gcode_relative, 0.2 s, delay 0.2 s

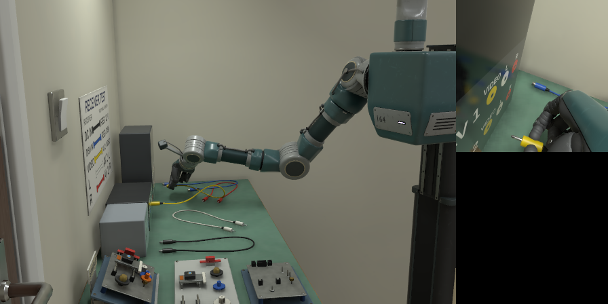R 536 -597 36, 34 -19 -92, -25 -96 11, 0, tips 18 36 106, 19 56 108, 7 45 63, -10 44 56, -22 42 51. Base. Camera 874 922 495, -34 -92 -21, -94 35 -1

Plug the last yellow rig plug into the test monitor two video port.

G91 G1 X10.3 Y-2.2 Z0.0 A0.0 B0.1 C-0.3 S0.0
